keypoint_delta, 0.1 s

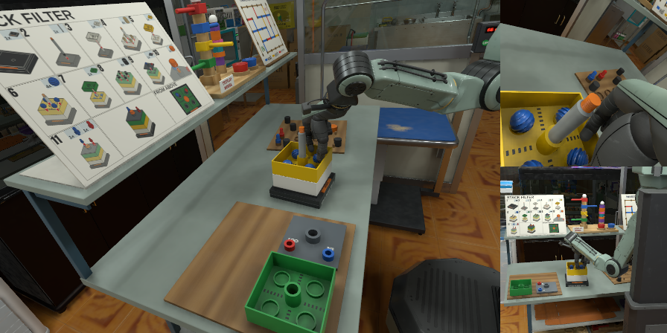R 142 372 685, -1 100 0, -24 0 97, 23, tips 20 27 149, 20 85 150, 8 54 75, -13 52 67. Base. Camera 494, -6 50 86, 99 12 0

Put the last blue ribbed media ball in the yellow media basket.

R502474495500500505500500496t499500500i500499500m500499504r500498503
